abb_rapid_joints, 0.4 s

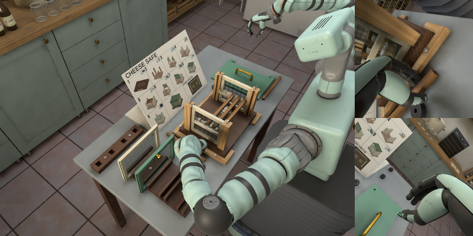R joints 124 104 -84 128 116 -88 80, 457 -290 277, 1 0 -100, 100 0 1, 18, tips 12 24 104, 20 55 106, 6 55 106. L joints 44 96 -49 129 124 -46 -53, 385 253 22, 17 0 -98, 3 100 0, 22, tips 12 -22 105, 20 -57 106, 6 -56 105. Torso joints 167. Base. Camera 99 760 917, 40 -52 -76, -80 -60 0
T_ROB_R: MoveAbsJ [124.2,103.7,-84.1,128.1,116.3,-88.3,79.6], vmax, fine, tool0;
T_ROB_R: g_MoveTo 18.4;
T_ROB_R: Set_thumb [12.4,23.6,104.3];
T_ROB_R: Set_index [20.3,54.6,105.7];
T_ROB_R: Set_middle [5.8,54.6,105.7];
T_ROB_L: MoveAbsJ [43.6,96.3,-49.2,128.8,124.0,-45.7,-52.9], vmax, fine, tool0;
T_ROB_L: g_MoveTo 22.3;
T_ROB_L: Set_thumb [12.4,-21.6,105.0];
T_ROB_L: Set_index [20.0,-56.8,105.9];
T_ROB_L: Set_middle [5.7,-56.3,105.4];
Set_torso [166.6];
Set_base [0.0,0.0,0.0];

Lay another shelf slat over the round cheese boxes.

T_ROB_R: MoveAbsJ [124.4,103.8,-84.0,128.1,116.5,-88.5,79.7], vmax, fine, tool0;
T_ROB_R: Set_thumb [12.4,23.7,104.3];
T_ROB_R: Set_index [20.2,54.7,105.7];
T_ROB_R: Set_middle [5.8,54.0,105.7];
T_ROB_L: MoveAbsJ [46.5,96.3,-52.2,129.5,123.0,-44.8,-51.7], vmax, fine, tool0;
T_ROB_L: g_MoveTo 22.6;
T_ROB_L: Set_thumb [12.3,-21.7,105.0];
T_ROB_L: Set_index [20.1,-56.9,105.9];
T_ROB_L: Set_middle [5.7,-56.4,105.4];
Set_torso [165.7];
